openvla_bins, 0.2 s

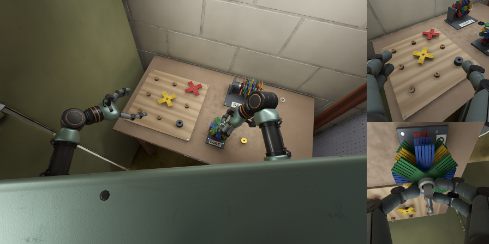R 170 17 754, -39 36 85, -31 82 -49, 18, tips 0 -20 130, 12 18 131, -12 14 130. L -205 -81 707, 67 -33 67, 61 75 -24, 113, tips 0 66 146, 12 -65 147, -12 -64 146. Base. Head -4 66. Camera 809, 0 -41 -91

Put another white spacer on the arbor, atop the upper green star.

128 128 128 128 128 128 30 128 127 128 128 128 128 128 128 128 126 128 128 128 128 128 229 128 128 128 128 128 128 128 128 128 128 128 128 128 128
